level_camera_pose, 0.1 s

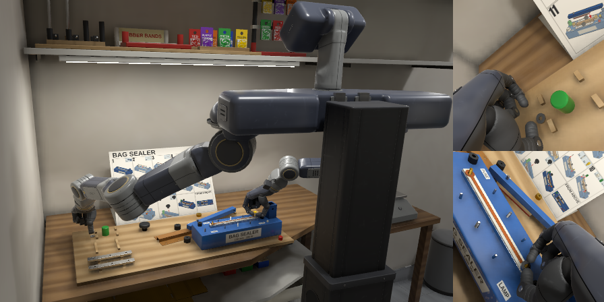R 125 577 1288, 0 100 0, -83 0 57, 3, tips 17 34 107, 18 58 109, 6 45 63, -10 43 56, -22 42 51. L -467 623 1224, 0 100 0, 43 0 -90, 12, tips 17 -28 106, 17 -66 108, 6 -44 74, -10 -41 66, -22 -39 59. Base. Camera 657, 1 25 97, 100 -3 0
R531644572500600500417500557003t500500500i500500500m500500500r500500500l500500500 L383656556500600500543500410012t500500500i500500500m500500500r500500500l500500500 B500500500

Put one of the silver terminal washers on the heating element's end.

R531644572500600500417500557007t500497500i500503500r500499500
